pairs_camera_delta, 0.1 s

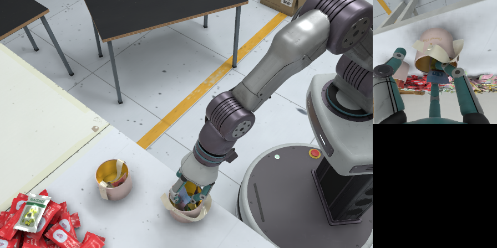R -6 150 749, -35 72 60, 12 67 -73, 43, tips 0 -61 123, 7 4 124, -13 7 123. Camera 751, 0 -60 -80

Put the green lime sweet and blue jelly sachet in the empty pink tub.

rotation rx=+0.1 ry=+0.0 rz=+0.1 grip=-3 index index_x=-1 index_y=-1 index_z=+0 middle middle_x=+2 middle_y=-2 middle_z=+0
